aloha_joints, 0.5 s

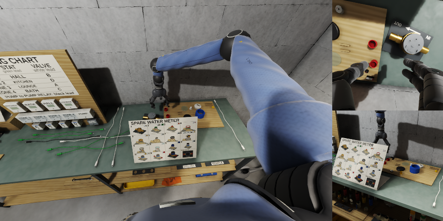R joints 96 28 -117 84 -66 7 64, 861 -178 118, 0 0 -100, 12 99 0, 91, tips 0 -63 177, 15 51 178, -15 51 178. Torso joints 827. Base. Head -16 46. Camera 136 -27 823, 66 -19 -72, -28 -96 0
[1.668, 0.481, -2.039, 1.473, -1.152, 0.118, 1.117, 0.60, 0.000, -0.063, 0.177, 0.015, 0.051, 0.178, -0.015, 0.051, 0.178, 0.827, 0.000, 0.000, 0.000, -0.279, 0.803]

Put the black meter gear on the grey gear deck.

[1.627, 0.505, -2.032, 1.376, -1.147, 0.126, 1.218, 0.32, 0.000, -0.042, 0.168, 0.015, 0.026, 0.160, -0.015, 0.027, 0.160, 0.832, 0.000, 0.000, 0.000, -0.277, 0.803]
